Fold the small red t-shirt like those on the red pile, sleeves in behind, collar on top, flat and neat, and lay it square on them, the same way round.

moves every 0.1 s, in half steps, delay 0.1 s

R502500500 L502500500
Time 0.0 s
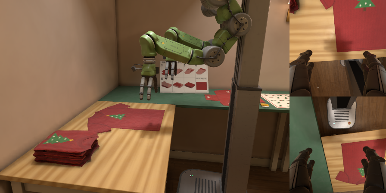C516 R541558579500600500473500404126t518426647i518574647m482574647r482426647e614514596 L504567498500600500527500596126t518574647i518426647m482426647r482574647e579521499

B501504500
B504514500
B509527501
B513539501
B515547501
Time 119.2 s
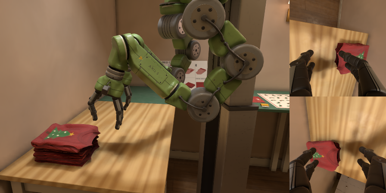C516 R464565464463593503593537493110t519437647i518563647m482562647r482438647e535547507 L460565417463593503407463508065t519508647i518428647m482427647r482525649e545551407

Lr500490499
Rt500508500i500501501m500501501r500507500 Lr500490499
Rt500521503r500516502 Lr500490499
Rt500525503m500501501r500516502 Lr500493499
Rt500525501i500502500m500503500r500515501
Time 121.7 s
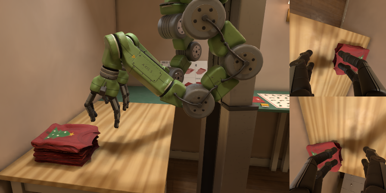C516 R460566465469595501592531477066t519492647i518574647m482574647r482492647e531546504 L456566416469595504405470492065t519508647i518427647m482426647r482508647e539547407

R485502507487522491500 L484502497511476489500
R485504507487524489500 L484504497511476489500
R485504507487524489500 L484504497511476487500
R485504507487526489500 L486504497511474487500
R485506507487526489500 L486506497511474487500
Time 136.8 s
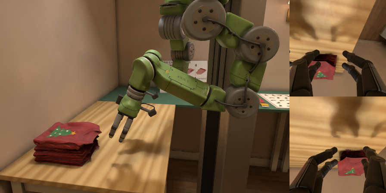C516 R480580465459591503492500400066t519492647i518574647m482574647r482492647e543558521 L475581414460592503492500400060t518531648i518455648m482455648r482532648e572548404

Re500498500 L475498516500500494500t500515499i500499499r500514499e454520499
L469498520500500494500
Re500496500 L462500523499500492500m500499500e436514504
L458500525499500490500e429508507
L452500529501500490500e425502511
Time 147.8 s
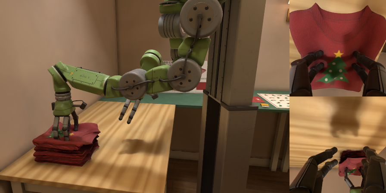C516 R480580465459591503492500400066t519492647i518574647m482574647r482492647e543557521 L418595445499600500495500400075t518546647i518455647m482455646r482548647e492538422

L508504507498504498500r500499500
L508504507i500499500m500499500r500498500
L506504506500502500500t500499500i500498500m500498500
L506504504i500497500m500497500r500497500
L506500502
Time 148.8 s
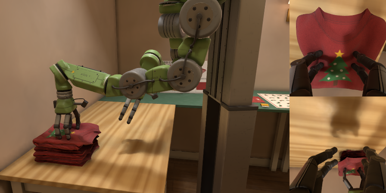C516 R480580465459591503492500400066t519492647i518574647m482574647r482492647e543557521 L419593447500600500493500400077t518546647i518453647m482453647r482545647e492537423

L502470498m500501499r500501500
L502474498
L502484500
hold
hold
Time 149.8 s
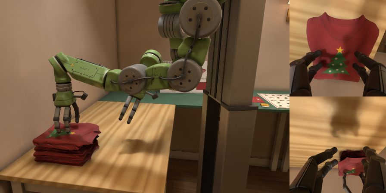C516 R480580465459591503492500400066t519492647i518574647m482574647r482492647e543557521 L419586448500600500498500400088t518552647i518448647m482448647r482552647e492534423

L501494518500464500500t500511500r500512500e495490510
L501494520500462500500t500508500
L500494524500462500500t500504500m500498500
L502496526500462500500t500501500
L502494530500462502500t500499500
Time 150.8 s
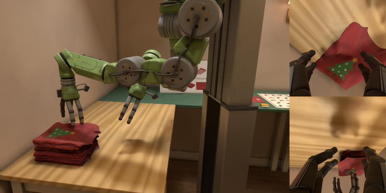C516 R480580466459591503492500400066t519492647i518574647m482574647r482492647e543557521 L418584463500600500564500423116t518566647i518434647m482434647r482566647e488527430

L502498534500464500500
L502500534500462500500
L502500534500462502500
L500500532500462502500
L500500530502462500500
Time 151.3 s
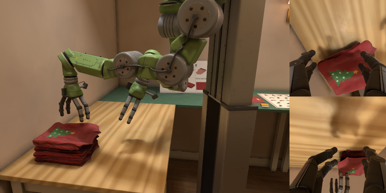C516 R480580466459591503492500400066t519492647i518574647m482574647r482492647e543557521 L418585472500600499586499450116t518566647i518434647m482434647r482566647e486523436

L500500526502462500500
L502502524500462502500e495506514
L502502522500464502500e495510514
L503502518502464500500e495500512
L501500514502466500500e493490508
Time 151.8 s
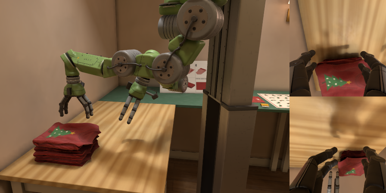C516 R480580466460591503492500400066t519492647i518574647m482574647r482492647e543558521 L418586479500600500598500483116t518566647i518434647m482434647r482566647e484522440

L501504508500476500500e496494506
L502504504500484500500e498498504
L502512502
L502524498
L502532498
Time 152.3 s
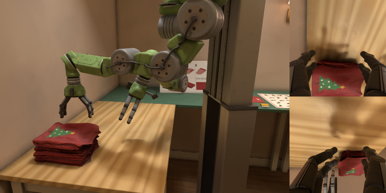C516 R480580466459591503492500400066t519492647i518574647m482574647r482492647e543558521 L417588481501600500600499500116t518566647i518434647m482434647r482566647e483521442

L502536498
L502536498
L502530498
L502522498
L502514498
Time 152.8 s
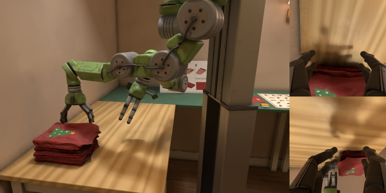C516 R480580466459591503492500400066t519492647i518574647m482574647r482492647e543558521 L417598481501600500600499500116t518566647i518434647m482434647r482566647e483525442

L502506494
L503502492
L501500488
L501498488
L501498488
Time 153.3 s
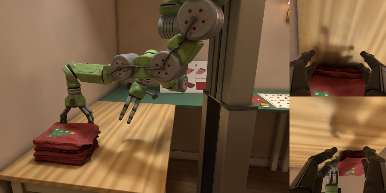C516 R480580466459591503492500400066t519492647i518574647m482574647r482492647e543558521 L417599480500600500600500499116t518566647i518434647m482434647r482566647e483526441

L501498488
L501498488
L501498490
L501498490
L503498490
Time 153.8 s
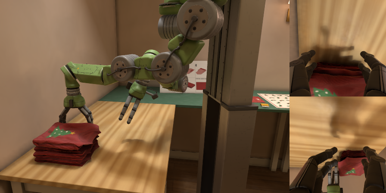C516 R480580466459591503492500400066t519492647i518574647m482574647r482492647e543558521 L417599477500600500600500499116t518566647i518434647m482434647r482566647e484526440

hold
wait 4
L502498496
hold
hold
hold
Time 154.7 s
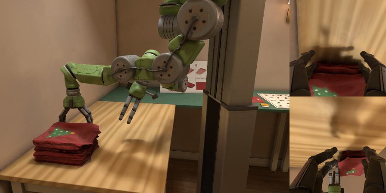C516 R480580466459591503492500400066t519492647i518574647m482574647r482492647e543558521 L417599476500600500600500499116t518566647i518434647m482434647r482566647e484527439

hold
L502498496
hold
L500498494
L501498492
L501498492
L502498494
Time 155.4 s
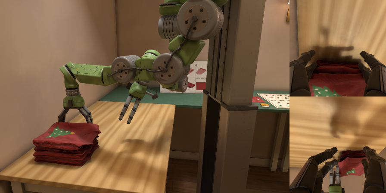C516 R480580466459591503492500400066t519492647i518574647m482574647r482492647e543558521 L417599475500600500600500499116t518566647i518434647m482434647r482566647e484527438

L502498494
hold
hold
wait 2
L502498502
L504498506
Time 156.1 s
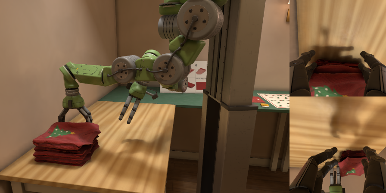C516 R480580466459591503492500400066t519492647i518574647m482574647r482492647e543558521 L417599475500600500600500499116t518566647i518434647m482434647r482566647e484527438

L503500510
L503500514
L503496518
L505496520
L505494518
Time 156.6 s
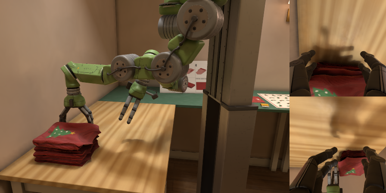C516 R480580466459591503492500400066t519492647i518574647m482574647r482492647e543558521 L417599479501600500600499499116t518566647i518434647m482434647r482566647e483526441

L503488516
L503476512
L503464510
L504456506
L502452502
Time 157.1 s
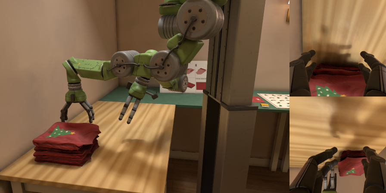C516 R480580466459591503492500400066t519492647i518574647m482574647r482492647e543558521 L418593483500600500600500500116t518566647i518434647m482434647r482566647e483523442

L502454500e500486500
L502460498e500494500
L502476498
hold
hold
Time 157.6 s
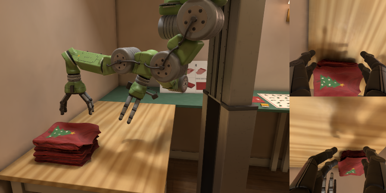C516 R480580466459591503492500400066t519492647i518574647m482574647r482492647e543558521 L418584483500600500600500499116t518566647i518434647m482434647r482566647e483520442

hold
Rt500476500i500464501m500464501r500472500 L503496490500502502500t500506500i500494500m500494500r500506500
Rt500469500i500470501m500470501r500467500 L503494480500506502500t500508500i500492500m500492500r500508500
Rt500471500i500478498m500478498r500465499 L506490464498512502500
Rt500474499i500502497m500502497r500473499 L508486448496518504500
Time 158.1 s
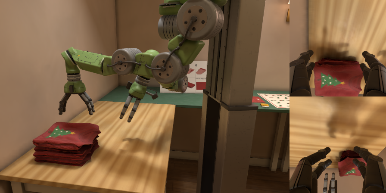C516 R480580466459591503492500400061t519469647i518546648m482546649r482469648e543558521 L418583480499600500600501496126t518573647i518427647m482427646r482573647e484521441

Rt500477500i500513499m500513499r500478500 L509482430496524506500
Rt500480500i500517500m500517500r500480500 L514480419494530506500e533530458
Rt500480500i500519500m500519500r500481500 L518480415493532508500e537532456
Rt500484500i500518500m500518500r500481499 L520480413491534507500e541530457
Rr500487499 L524480415491534507500e541528459
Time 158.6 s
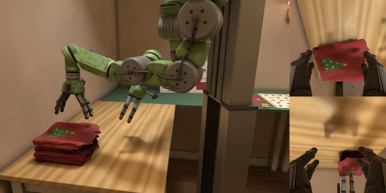C516 R480580465460591503492500400113t519436647i518565647m482565647r482436647e543558521 L421578461492600496596506471126t518574647i518426647m482426646r482574647e493527431

Rt500493500e500500498 L528484420492536505500e543530461
Rt500496499i500501500m500501500 L529486424492536505500
Rt500498499 L531488428491534507500
L537490432491534507500
L541492437492534505500
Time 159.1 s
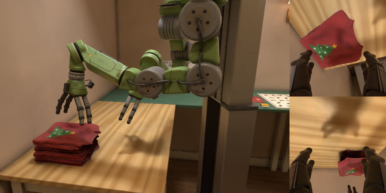C516 R480580465460591503492500400126t519426647i518574647m482574647r482426646e543558521 L428574440483598493580510441126t518574647i518426647m482426647r482574647e506535420

L542494441492534505500
L544496443491536507500
L548498447491536507500
L552498451491534507500
L555500456492534505500
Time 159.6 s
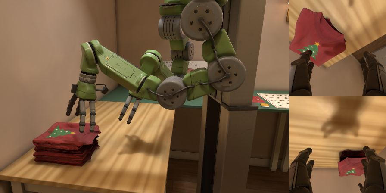C516 R480580465460591503492500400126t519426646i518574647m482574647r482426646e543558521 L440573425474596494556510418126t518574647i518426647m482426647r482574647e522543412

L557504460492534505500
L561506464494534506500
L562508468493534508500
L566510473491534507500
L568512475492534505500
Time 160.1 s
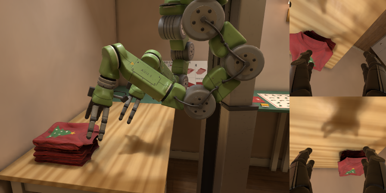C516 R480580465459591503492500400126t519426646i518574647m482574647r482426646e543558521 L455574415466594497526507404126t518574647i518426647m482426647r482574647e542549407

L568512479494534506500
L565512485494532506500
L559510488494526506500
L547510493496520504500
L532508496496514502500
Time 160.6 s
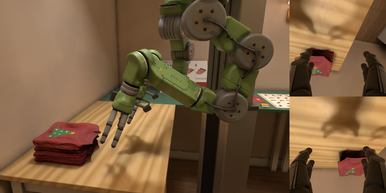C516 R480580465459591503492500400126t519426646i518574647m482574647r482426646e543558521 L472577411460592502498501400126t518574647i518426647m482426647r482574647e565551406

L518504497498510502500
L508502499
hold
hold
hold
hold
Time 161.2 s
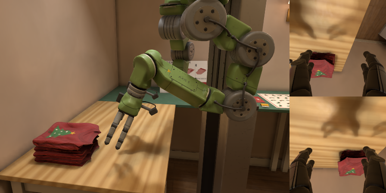C516 R480580465459591503492500400126t519426646i518574647m482574647r482426646e543558521 L476578410459591503492500400126t518574647i518426647m482426647r482574647e572551406

hold
L498500502
hold
hold
hold
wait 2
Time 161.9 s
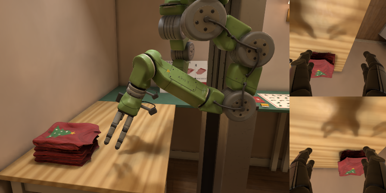C516 R480580465459591503492500400126t519426646i518574647m482574647r482426646e543558521 L475578411459591503492500400126t518574647i518426647m482426647r482574647e572551406

hold
hold
hold
hold
hold
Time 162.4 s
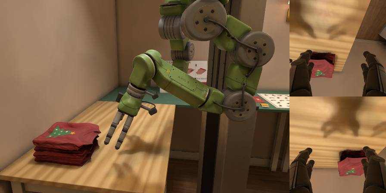C516 R480580465459591503492500400126t519426646i518574647m482574647r482426646e543558521 L476578411459591503492500400126t518574647i518426647m482426647r482574647e572551406

done
